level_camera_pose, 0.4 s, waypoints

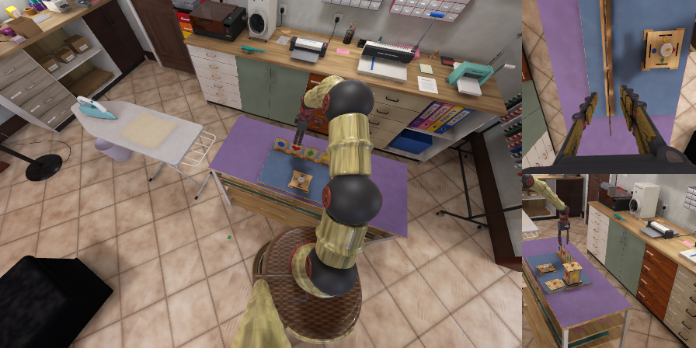R 228 831 674, 0 100 0, -36 0 -93, 47. Base. Head 0 62. Camera 1022, 0 89 46, 100 0 0
R557708419500600500464500407047 B500500500 E500500

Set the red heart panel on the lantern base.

R557722419500600500464500407021 E500499
